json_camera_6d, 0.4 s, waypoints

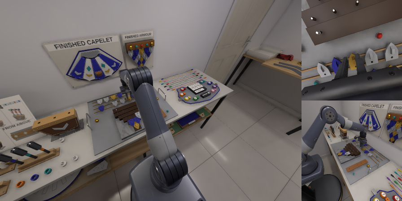R -185 -27 867, -1 70 72, -88 33 -33, 21. Base. Camera 675, 0 -70 -72
{"arm": {"position": [-0.185, -0.027, 0.867], "rotation": [0.471, 0.636, -0.611, -0.882, 0.333, -0.333], "gripper": 0.021}, "base": [0.000, 0.000, 0.000]}

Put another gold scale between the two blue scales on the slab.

{"arm": {"position": [-0.196, -0.034, 0.892], "rotation": [0.471, 0.630, -0.617, -0.882, 0.330, -0.336], "gripper": 0.021}, "base": [0.000, 0.000, 0.000]}
